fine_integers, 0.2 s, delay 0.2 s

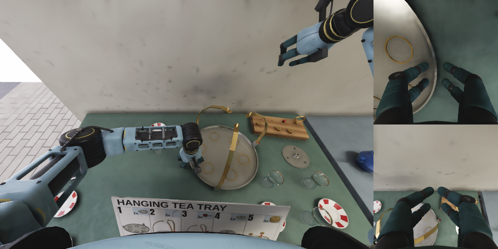R 579 -331 409, 64 1 -77, 0 -100 -1, 5, tips 19 -11 131, 19 11 131, -19 18 131, -19 -18 131. L 382 -17 25, 0 0 -100, -32 95 0, 26, tips 19 21 131, 19 -21 131, -19 -21 131, -19 21 131. Base. Head 0 52. Camera 129 -2 633, 61 0 -79, 0 -100 0
57854,-33130,40907,-29441,-5,-10673,537,1852,-1093,13087,1857,1064,13136,-1857,1844,13137,-1857,-1845,13123,38152,-1714,2524,5038,-30978,28,2601,1857,2123,13121,1857,-2098,13131,-1857,-2099,13135,-1857,2060,13146,0,0,0,-8,9090

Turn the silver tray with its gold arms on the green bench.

57853,-33131,40906,-29440,-7,-10675,572,1852,-1090,13089,1857,1061,13141,-1857,1834,13136,-1857,-1820,13115,38134,-1704,1902,5034,-30989,52,2631,1857,2152,13115,1857,-2108,13126,-1857,-2064,13127,-1857,2069,13141,-5,1,0,-7,9095
